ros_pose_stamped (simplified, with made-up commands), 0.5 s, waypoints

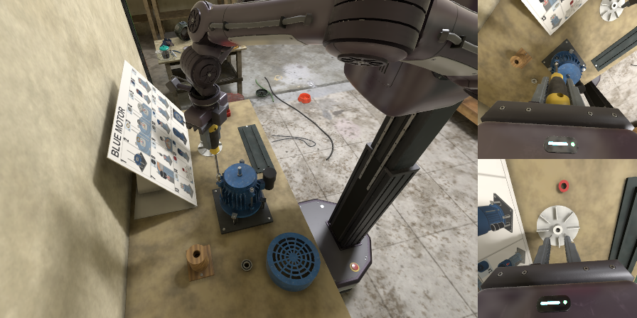R 537 -334 84, 0 0 -100, -100 0 0, 26. L 541 -6 363, 0 -2 -100, -71 -70 1, 33. Base. Camera 570 475 821, -13 -65 -75, -97 23 -3
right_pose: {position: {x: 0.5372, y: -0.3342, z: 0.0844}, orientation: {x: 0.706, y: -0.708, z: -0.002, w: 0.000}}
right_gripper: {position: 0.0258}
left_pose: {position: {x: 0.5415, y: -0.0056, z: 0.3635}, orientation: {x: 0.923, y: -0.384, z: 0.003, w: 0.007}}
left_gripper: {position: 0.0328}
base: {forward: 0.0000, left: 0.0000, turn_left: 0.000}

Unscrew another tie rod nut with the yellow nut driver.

right_pose: {position: {x: 0.5376, y: -0.3351, z: 0.0840}, orientation: {x: 0.709, y: -0.706, z: -0.001, w: 0.001}}
left_pose: {position: {x: 0.5367, y: -0.0071, z: 0.3635}, orientation: {x: 0.551, y: -0.834, z: -0.004, w: 0.008}}
left_gripper: {position: 0.0000}
base: {forward: 0.0000, left: -0.0003, turn_left: -0.001}
